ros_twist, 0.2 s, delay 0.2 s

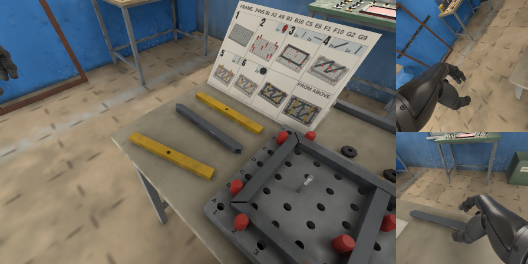R 510 -646 76, 41 50 -76, 70 -71 -10, 60, tips 15 11 124, 23 85 126, 7 87 125, -10 40 66, -22 39 60. L 462 388 234, 0 0 -100, -96 -29 0, 40, tips 15 -19 125, 24 -74 125, 6 -74 126, -10 -40 66, -22 -39 59. Base. Head 0 41. Camera 140 -1 440, 67 0 -74, 0 -100 0

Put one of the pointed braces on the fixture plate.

right_twist: {linear: {x: 0.054, y: 0.056, z: -0.001}, angular: {x: -0.51, y: 0.40, z: 0.03}}
right_gripper: {position: 0.041}
right_thumb: {thumb_x: 0.000, thumb_y: 0.007, thumb_z: 0.000}
right_index: {index_x: 0.000, index_y: 0.000, index_z: 0.000}
right_middle: {middle_x: 0.000, middle_y: 0.000, middle_z: 0.000}
right_ring: {ring_x: 0.000, ring_y: 0.000, ring_z: 0.000}
right_little: {little_x: 0.000, little_y: 0.000, little_z: 0.000}
left_twist: {linear: {x: 0.000, y: 0.000, z: 0.000}, angular: {x: 0.00, y: 0.00, z: 0.00}}
left_gripper: {position: 0.040}
left_thumb: {thumb_x: 0.000, thumb_y: 0.000, thumb_z: 0.000}
left_index: {index_x: 0.000, index_y: 0.000, index_z: 0.000}
left_middle: {middle_x: 0.000, middle_y: 0.000, middle_z: 0.000}
left_ring: {ring_x: 0.000, ring_y: 0.000, ring_z: 0.000}
left_little: {little_x: 0.000, little_y: 0.000, little_z: 0.000}
cmd_vel: {linear: {x: 0.000, y: 0.000}, angular: {z: 0.00}}
head: {pan: 0.00, tilt: 0.00}
